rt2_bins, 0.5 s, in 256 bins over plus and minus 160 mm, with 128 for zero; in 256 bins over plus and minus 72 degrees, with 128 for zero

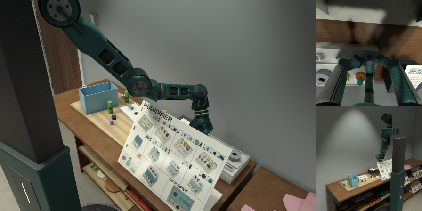R 386 -381 77, 5 2 -100, 65 76 5, 10, tips 0 -13 152, 12 7 152, -12 7 152. Base. Camera -391 -585 752, 75 40 -52, 50 -87 5

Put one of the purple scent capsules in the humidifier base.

0 128 128 121 128 128 128 255 128 128 128 128 128 127 127 128 129 128 128 128
